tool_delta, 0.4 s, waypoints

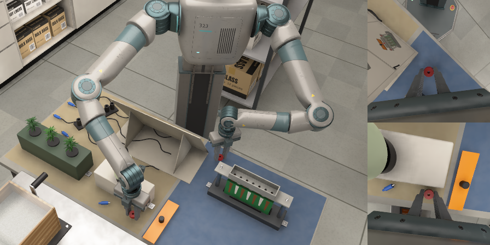R -96 1379 753, 0 100 0, 88 0 -48, 29. L 263 1375 1048, 0 100 0, 93 0 37, 29. Base. Camera 1414, 5 74 67, 100 -7 0

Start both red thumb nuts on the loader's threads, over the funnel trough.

R538589428500500463471 L408542408500500463490 B500500500
